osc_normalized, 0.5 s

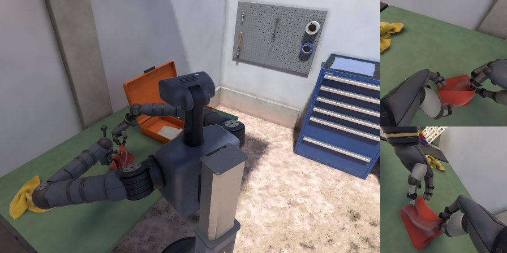R 589 95 908, -7 6 -100, 40 92 3, 1, tips 15 34 125, 24 49 125, 7 51 126, -10 43 56, -22 42 51. L 524 157 898, 20 -67 -72, -58 -67 46, 51, tips 15 -14 124, 23 -80 125, 7 -80 125, -10 -41 66, -21 -39 60. Base. Camera -513 429 1803, 66 -48 -58, -59 -81 1

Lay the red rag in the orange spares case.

[0.000, 0.000, 0.000, 0.000, 0.000, 0.000, 0.99, 0.000, 0.000, 0.000, 0.000, 0.000, 0.000, 0.000, 0.000, 0.000, 0.000, 0.000, 0.000, 0.000, 0.000, 0.000, 0.006, -0.010, -0.111, -0.304, 0.249, 0.047, -0.06, 0.000, 0.000, 0.000, 0.000, 0.000, 0.000, 0.000, 0.000, 0.000, 0.000, 0.000, 0.000, 0.000, 0.000, 0.000, 0.000, 0.000, 0.000]
